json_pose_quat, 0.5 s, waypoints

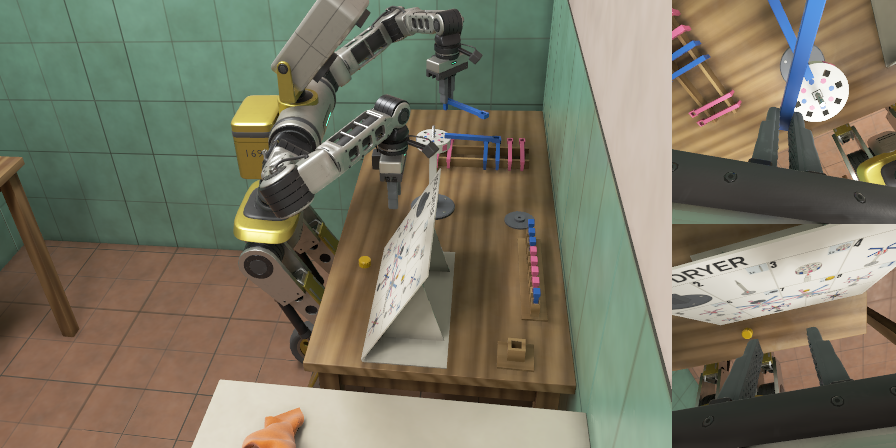R 304 -276 317, 0 0 -100, -3 -100 0, 46. L 408 189 337, 0 0 -100, -68 -73 0, 11. Base. Camera 437 -1565 1165, -17 80 -58, 99 15 -8
{"right": {"position": [0.304, -0.276, 0.317], "rotation": [0.001, -1.000, 0.014, 0.000], "gripper": 0.046}, "left": {"position": [0.408, 0.189, 0.337], "rotation": [0.001, -0.931, 0.366, 0.001], "gripper": 0.011}, "base": [0.000, 0.000, 0.000]}

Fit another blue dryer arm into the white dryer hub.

{"right": {"position": [0.305, -0.276, 0.317]}, "left": {"position": [0.376, 0.118, 0.332], "rotation": [-0.002, -0.765, 0.644, -0.001], "gripper": 0.000}}
